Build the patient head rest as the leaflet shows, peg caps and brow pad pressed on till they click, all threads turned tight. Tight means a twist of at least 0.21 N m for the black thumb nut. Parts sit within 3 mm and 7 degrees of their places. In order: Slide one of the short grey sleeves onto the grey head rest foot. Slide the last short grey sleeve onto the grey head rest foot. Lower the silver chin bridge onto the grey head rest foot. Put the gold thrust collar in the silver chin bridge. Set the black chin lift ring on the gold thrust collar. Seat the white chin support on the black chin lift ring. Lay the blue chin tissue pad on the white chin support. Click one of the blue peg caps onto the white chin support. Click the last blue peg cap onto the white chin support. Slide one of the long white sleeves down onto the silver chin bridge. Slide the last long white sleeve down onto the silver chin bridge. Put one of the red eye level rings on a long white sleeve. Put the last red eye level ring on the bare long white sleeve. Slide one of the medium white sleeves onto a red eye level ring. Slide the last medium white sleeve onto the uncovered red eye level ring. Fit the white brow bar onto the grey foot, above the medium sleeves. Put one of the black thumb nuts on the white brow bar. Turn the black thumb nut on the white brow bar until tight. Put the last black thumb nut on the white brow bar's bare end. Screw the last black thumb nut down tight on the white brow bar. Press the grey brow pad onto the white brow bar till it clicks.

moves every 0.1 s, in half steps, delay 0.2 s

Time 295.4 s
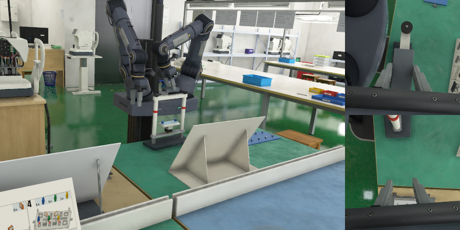C515 R461592643500600500569500427040e426479689 L503577686531591526564500424040e540490715

L506512502
L504516501500498500500
L503516503
L502516501
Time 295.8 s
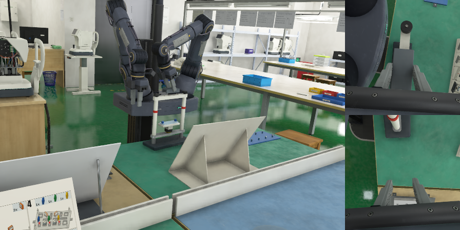C515 R461592643500600500569500427040e426479689 L504578686531591526564500424040e540491714

L500514503
L500510503
L500508503
hold
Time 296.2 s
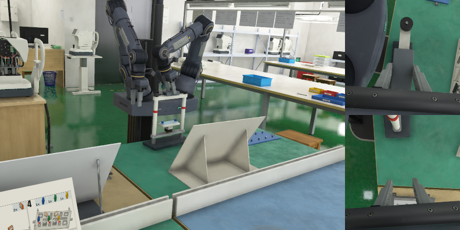C515 R461592643500600500569500427040e426479689 L504582685531591527565500424040e540492713

hold
hold
hold
hold
L502498504
